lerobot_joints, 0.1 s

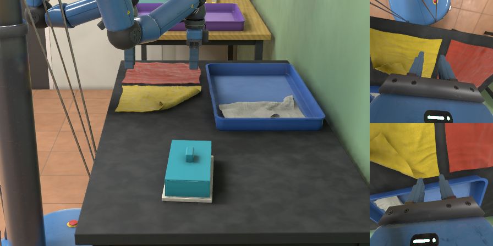R joints -22 12 96 0 -108 50, 473 -60 95, 0 1 -100, 48 88 0, 38. L joints -40 -12 123 0 -110 12, 286 41 94, 0 0 -100, 47 88 0, 38. Torso joints 741. Base. Camera -452 -1767 673, 43 82 -38, 89 -46 1
{"right_j1.pos": -21.6, "right_j2.pos": 11.6, "right_j3.pos": 96.1, "right_j4.pos": 0.3, "right_j5.pos": -107.7, "right_j6.pos": 50.2, "right_grip.pos": 41, "left_j1.pos": -40.2, "left_j2.pos": -12.4, "left_j3.pos": 122.6, "left_j4.pos": -0.1, "left_j5.pos": -110.3, "left_j6.pos": 11.9, "left_grip.pos": 40, "t1.pos": 740.7, "forward.pos": 0.0, "left.pos": 0.0, "turn_left.pos": 0.0}

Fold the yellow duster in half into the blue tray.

{"right_j1.pos": -21.5, "right_j2.pos": 11.5, "right_j3.pos": 96.2, "right_j4.pos": 0.3, "right_j5.pos": -107.7, "right_j6.pos": 50.0, "right_grip.pos": 41, "left_j1.pos": -40.4, "left_j2.pos": -12.2, "left_j3.pos": 122.5, "left_j4.pos": -0.2, "left_j5.pos": -110.3, "left_j6.pos": 12.1, "left_grip.pos": 40, "t1.pos": 740.7, "forward.pos": 0.0, "left.pos": 0.8, "turn_left.pos": 0.0}
